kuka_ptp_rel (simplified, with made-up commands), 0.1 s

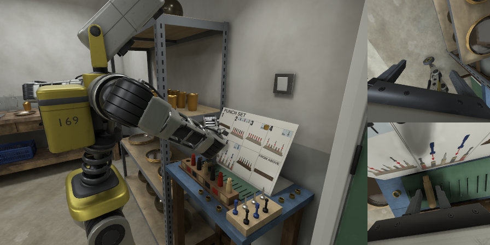R joints 56 1 -65 60 45 -89 -126, 510 1 35, 7 -1 -100, -6 -100 0, 35. L joints 94 139 -106 134 -101 83 -133, 120 471 144, 0 0 -100, 78 -63 0, 110. Torso joints 485. Base. Camera -79 -628 482, 54 80 -28, 83 -56 -2

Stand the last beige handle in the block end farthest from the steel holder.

R: PTP_REL {A1 -0.25, A2 -0.19, A3 -0.15, A4 -0.69, A5 -0.17, A6 0.64, A7 -0.23}
